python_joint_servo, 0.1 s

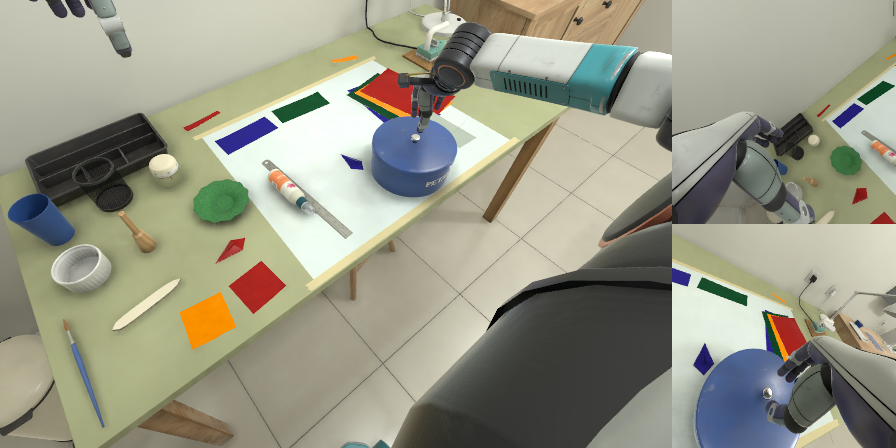R joints 8 74 -20 88 44 -52 56, 467 -582 160, -1 1 -100, 79 -61 -1, 37, tips 15 20 122, 21 72 123, 4 72 123, -12 74 120, -28 76 107. L joints 96 8 -75 89 58 -98 74, 548 -97 470, 0 0 -100, -100 0 0, 93, tips 15 10 122, 21 -103 119, 4 -105 123, -13 -106 119, -28 -102 98. Torso joints 480. Camera 93 -47 639, 45 -37 -81, -63 -78 0
right.servo_j([0.143, 1.291, -0.356, 1.541, 0.772, -0.902, 0.969])
right.gripper.move(0.037)
right.move_thumb(0.015, 0.020, 0.122)
right.move_index(0.021, 0.072, 0.123)
right.move_middle(0.004, 0.072, 0.123)
right.move_ring(-0.012, 0.074, 0.120)
right.move_little(-0.028, 0.076, 0.107)
left.servo_j([1.681, 0.143, -1.307, 1.554, 1.006, -1.709, 1.296])
left.gripper.move(0.093)
left.move_thumb(0.015, 0.010, 0.122)
left.move_index(0.021, -0.103, 0.119)
left.move_middle(0.004, -0.105, 0.123)
left.move_ring(-0.013, -0.106, 0.119)
left.move_little(-0.028, -0.102, 0.098)
torso.move(0.480)

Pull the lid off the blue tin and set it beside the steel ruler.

right.servo_j([0.176, 1.217, -0.372, 1.485, 0.683, -0.913, 0.996])
right.gripper.move(0.036)
right.move_thumb(0.015, 0.022, 0.122)
right.move_index(0.021, 0.074, 0.123)
right.move_middle(0.004, 0.073, 0.123)
left.servo_j([1.682, 0.143, -1.307, 1.555, 1.006, -1.710, 1.296])
